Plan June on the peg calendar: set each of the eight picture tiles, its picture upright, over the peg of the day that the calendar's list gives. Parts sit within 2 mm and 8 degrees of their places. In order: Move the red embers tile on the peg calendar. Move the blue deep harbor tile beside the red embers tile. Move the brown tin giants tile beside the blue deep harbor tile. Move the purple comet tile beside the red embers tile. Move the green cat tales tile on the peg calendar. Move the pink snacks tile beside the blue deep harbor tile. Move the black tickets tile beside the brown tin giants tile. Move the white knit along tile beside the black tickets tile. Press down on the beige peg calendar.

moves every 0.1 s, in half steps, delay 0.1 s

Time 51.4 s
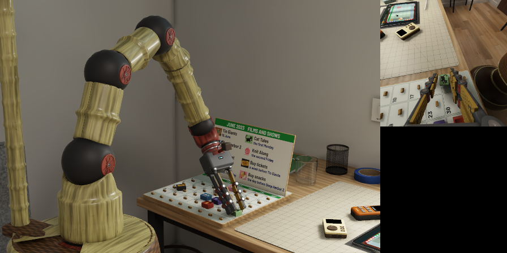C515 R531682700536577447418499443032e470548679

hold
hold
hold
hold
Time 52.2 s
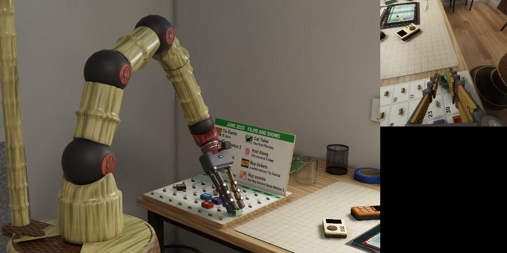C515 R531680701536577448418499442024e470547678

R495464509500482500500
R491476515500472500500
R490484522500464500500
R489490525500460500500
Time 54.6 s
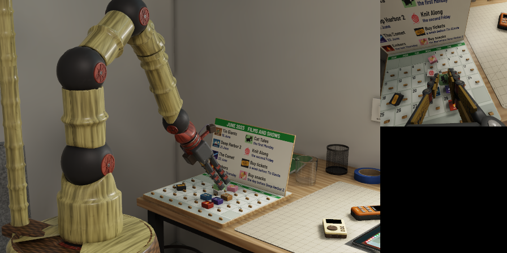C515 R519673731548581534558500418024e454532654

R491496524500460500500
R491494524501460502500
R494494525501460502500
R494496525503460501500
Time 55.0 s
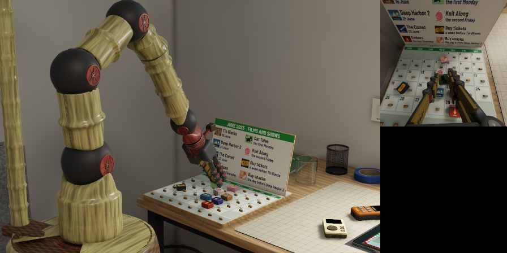C515 R517673737536581545579499438024e455536649

R492496526502460499500
R491496524502460499500
R492494526503462501500
R492496526504462500500
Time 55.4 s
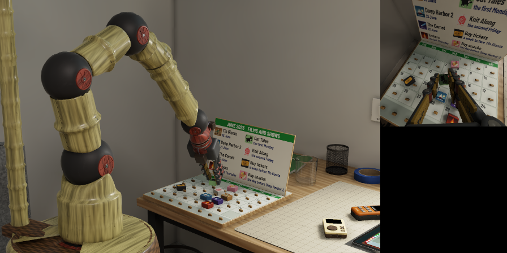C515 R516673742522581554593499463024e455543645

R493494528504460500500
R494496525504460500500
R494496525503460501500
R492496526504460500500
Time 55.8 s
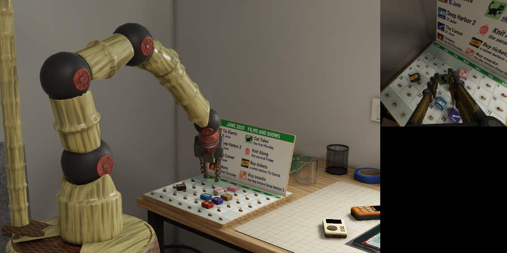C515 R514673748505580559600500490024e458550645

R492496526504460500500
R492498526504462500500
R492496526503462501500
R492496526503460501500
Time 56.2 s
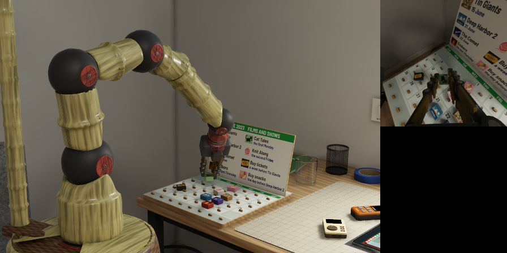C515 R512673754488579560598500519024e463555649

R493496528503460501500
R492500526503460501500
R492504526503462501500
R490508527503462501500
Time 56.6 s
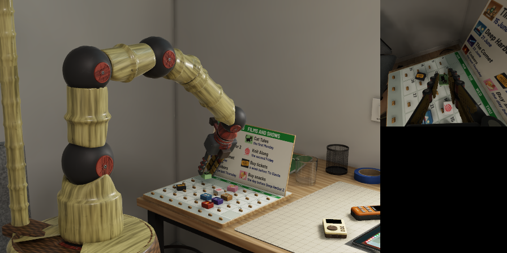C515 R511674760471578555589501546024e471560656

R490512527503462501500
R493518523502466499500
R495520518502474499500
R495512509
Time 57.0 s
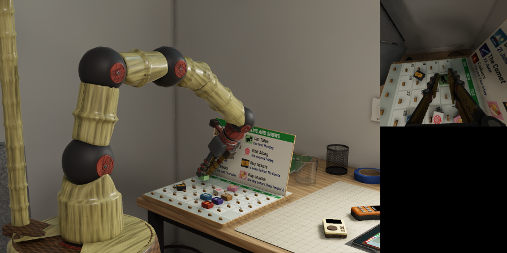C515 R509678765457578546574501567024e478567665

hold
R498494496502500499500
R501494497
hold
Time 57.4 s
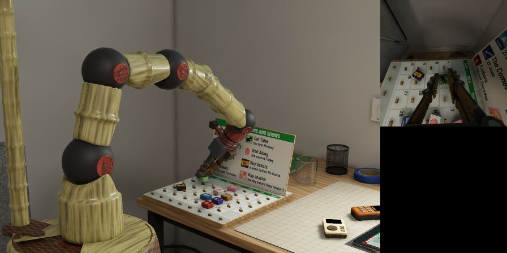C515 R509678766456577545572500570024e479569667

R502502499
R501508497500498500500
R501510497
R499512498
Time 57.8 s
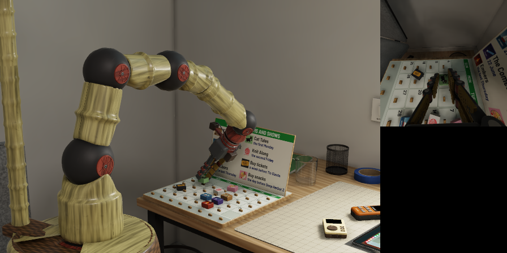C515 R509680766455577545571500570024e480570668

R499512498
R498510496
R499506498
hold
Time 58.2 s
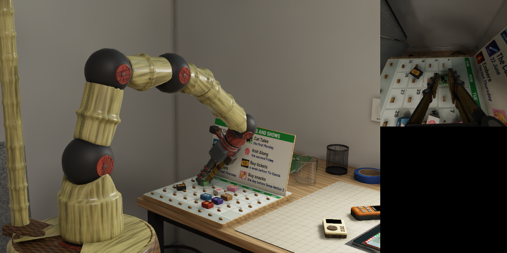C515 R509683766455577545571500570024e481572669

hold
R499498498500500500510
R499498498500500500508
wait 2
R499498498
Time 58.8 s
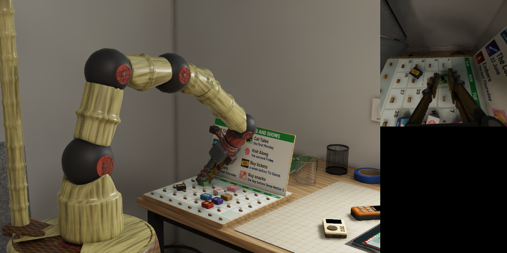C515 R509683766456578545571500570027e481572669

hold
hold
hold
R499478498
R501458497
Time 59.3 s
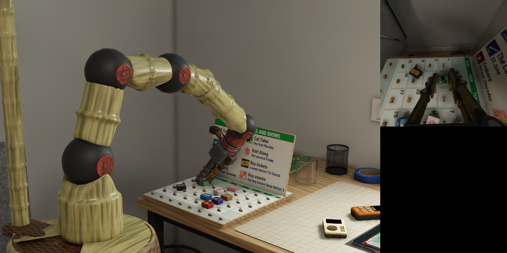C515 R509683766455578545571500570033e481572669

R511452490500498500500
R525462482500494500500
R541474474501488502500
R554484469501484502500
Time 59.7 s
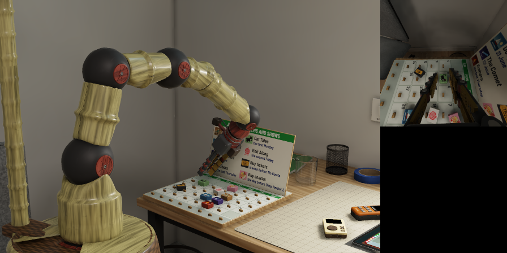C515 R512675764455578544569500572033e481568667

R563494460501482502500
R567498458501482502500
R561506461500484500500
R555512466500486500500
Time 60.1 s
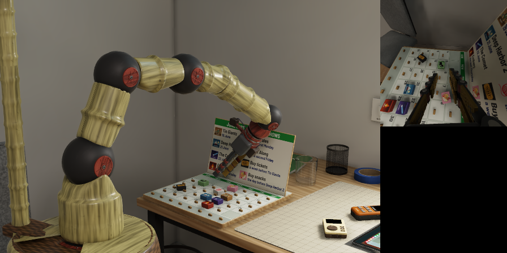C515 R526674756448577538560501580033e490572667

R538516473500488500500
R527518481500492500500
R513510490500496500500
hold
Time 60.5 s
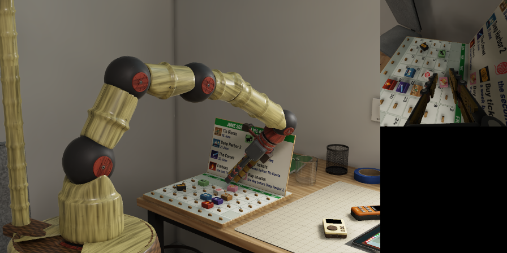C515 R533678752445576534554501584033e497578668

hold
hold
hold
hold
R498498501
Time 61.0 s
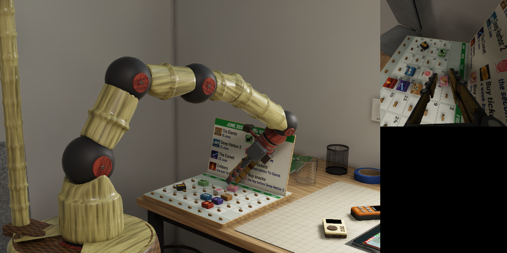C515 R534678751445576534553501584033e498579668

R496496502
hold
R497496499
hold
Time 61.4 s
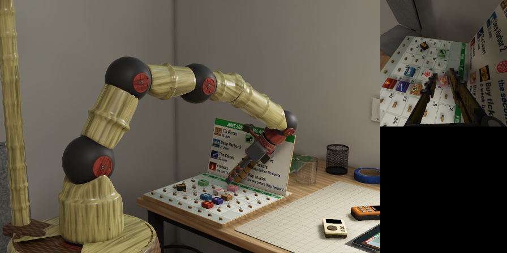C515 R533678752445576534553501585033e498579668

hold
R498504496499496498500
R496512495
R497518497500496500500
R499516498502498499483
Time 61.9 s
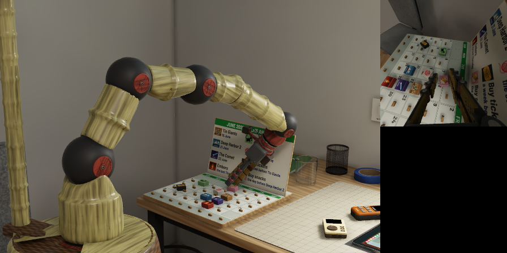C515 R533681751445577532552501586033e498580669

R499510498
R497504497
Re502526504
hold
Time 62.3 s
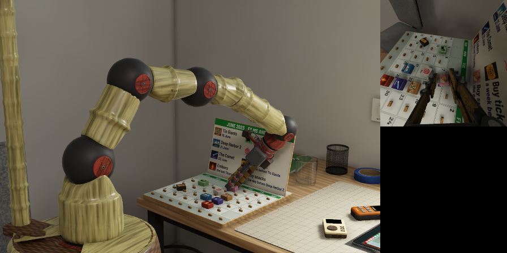C515 R533683751445577533551500586032e498582669

hold
hold
hold
hold
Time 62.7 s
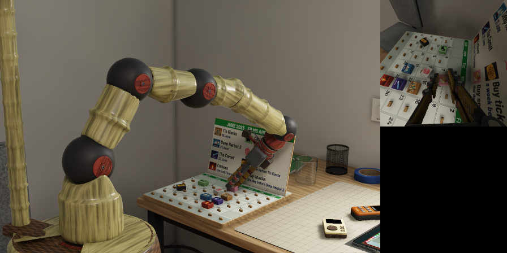C515 R533683751445577533551500586025e498583669

R499478498
R497458497
R484452494500504500500
R466462489498508501500
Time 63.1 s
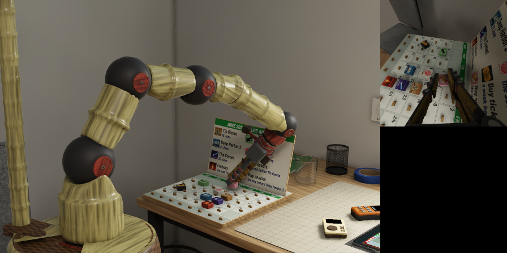C515 R533678751445577533552500586024e497580668

R446476483498512501500
R430482477500514500500
R415490473501518502500
R410496471501520502500
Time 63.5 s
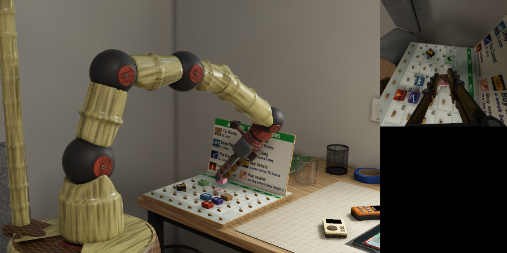C515 R521674747449577538559500580024e489570663

R414506471498518501500
R427514474498514501500
R445518481499512503500
R463520486501508502500
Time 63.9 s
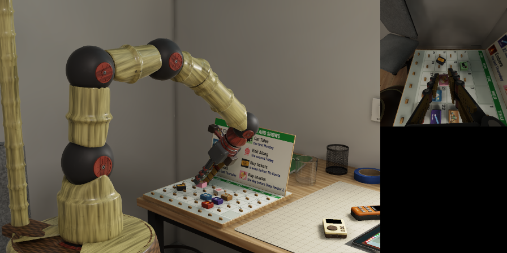C515 R505676742453577544569501572024e476561655

R481512491500504500500
hold
hold
hold
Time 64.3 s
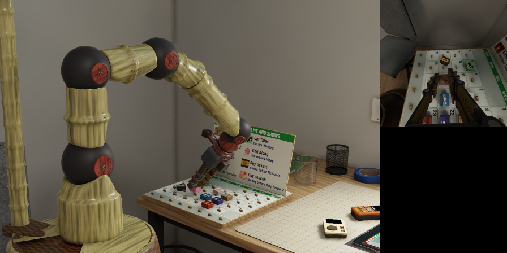C515 R501679741455577545571501570024e473560653

hold
hold
hold
R501496497
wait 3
R497502499
R497506497502502499500
R497512497
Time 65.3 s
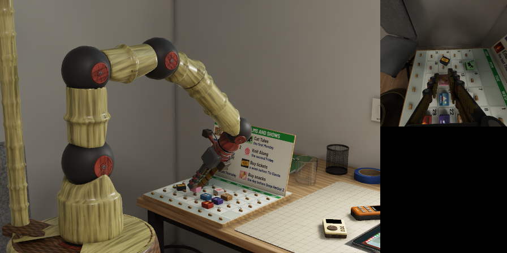C515 R501679741455577545571501570024e473560653

R499512498
R499514498
R499510498
R499506498
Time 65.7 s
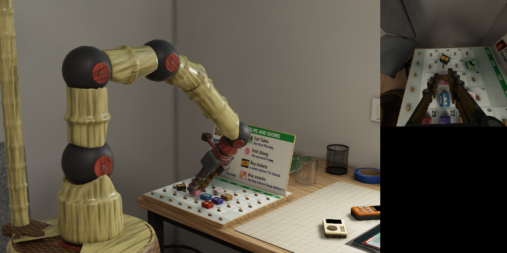C515 R501682741455577546572500570024e474561654

Re494518496
hold
Re495514498
hold
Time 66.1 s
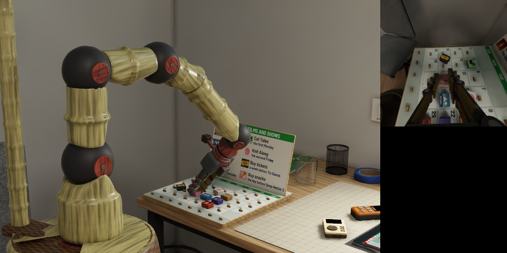C515 R501683741455577546572500570024e473563653

hold
R499498498500500500510
R499498498500500500508
hold
hold
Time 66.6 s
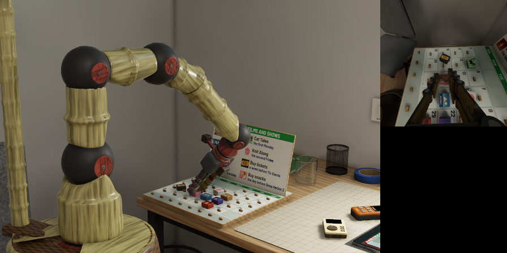C515 R501683741455577546572500570024e473563653

hold
hold
hold
hold
R499478498
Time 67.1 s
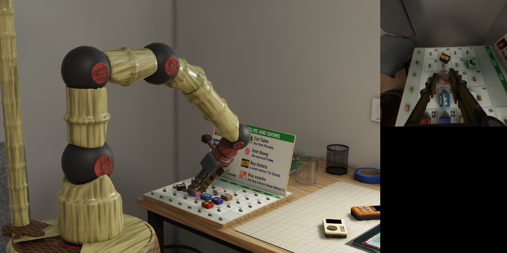C515 R501683741455577546572500570032e473563653

R500458500498500501504
R494452507500508500500
R486462513500516500500
R478474519500526500500e465482487
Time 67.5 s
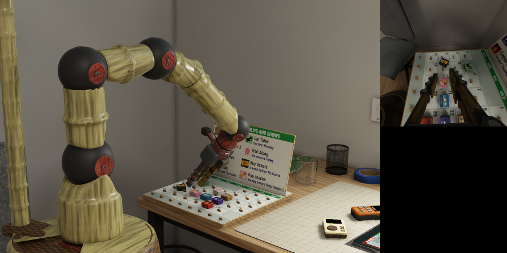C515 R500676742457577548575500567033e471560652

R475480527500534500500e460484485
R471492529500538500500e459488488
R470496531500538500500e461490492
R472504530500538500500
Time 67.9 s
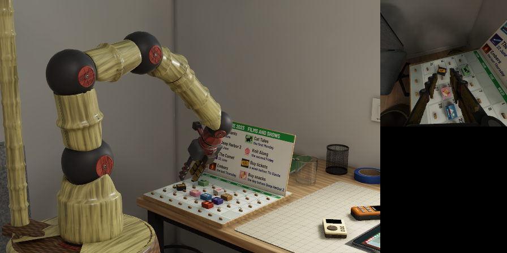C515 R495674748470577556588500547037e463555648

R473510528500536500500
R477516522500532500500
R482518517500526500500
R491510509
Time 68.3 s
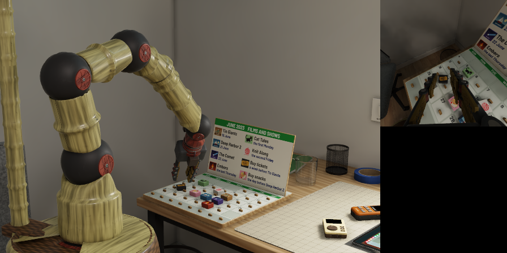C515 R490677754484578561597500525037e455554647

hold
hold
R501496497
R499498498
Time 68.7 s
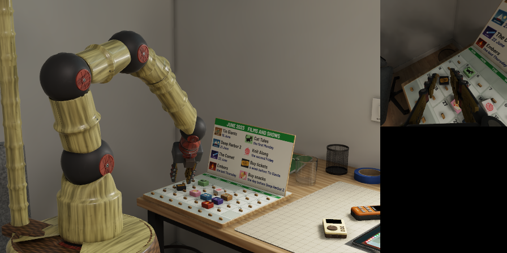C515 R489678755487577562598500521037e454555647

R500504500502498499500
R503512501502496499500
R502518499
R502518499500498500483
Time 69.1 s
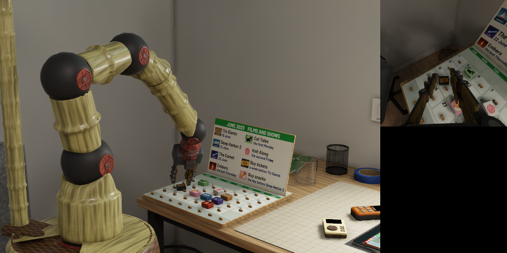C515 R489680755486577562597500523037e455556648

R499512498
hold
R501498497
hold
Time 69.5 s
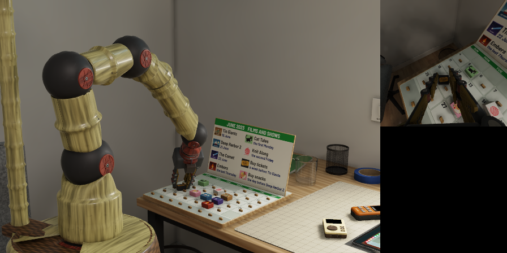C515 R489683756485577562597500523029e456558649

hold
hold
hold
hold
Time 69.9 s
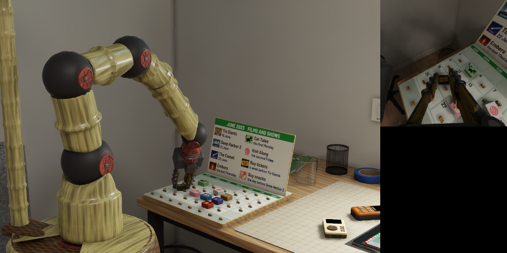C515 R489683755485577562597500523028e456558649

R501476497
R503458497501502502500
R514452491500508500500
R526464486500518500500
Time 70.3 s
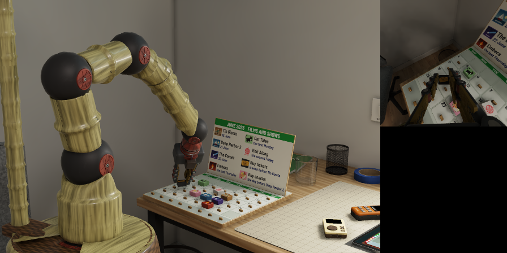C515 R490678755486577562598500522028e455556648

R543474483500528500500
R554482479498536501500
R560490477498540501500
R562494476497540499500
